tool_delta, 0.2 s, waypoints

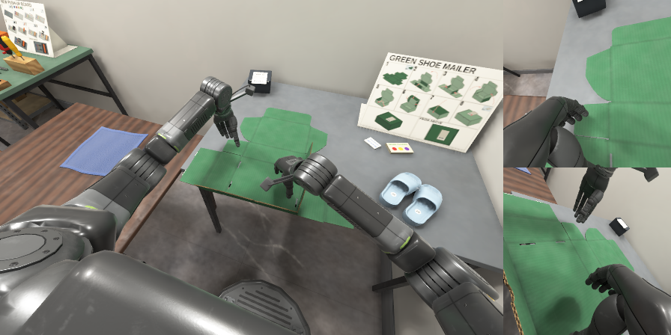R 99 542 359, 3 100 5, -25 -4 97, 80, tips 15 -1 124, 21 94 126, 4 95 125, -12 95 122, -27 92 108. L -65 540 559, 24 91 -34, 22 -39 -90, 84, tips 15 3 124, 21 -96 125, 4 -97 125, -12 -97 122, -27 -96 107. Base. Head 20 51. Camera 624, -1 79 61, 100 1 0

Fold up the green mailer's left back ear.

R501499512498499499500t500500500i500500500m500500500r500500500l499503498 L494492495497504481499t501500500i500500500m500500500r500500500l500498499 B500500500 E501499
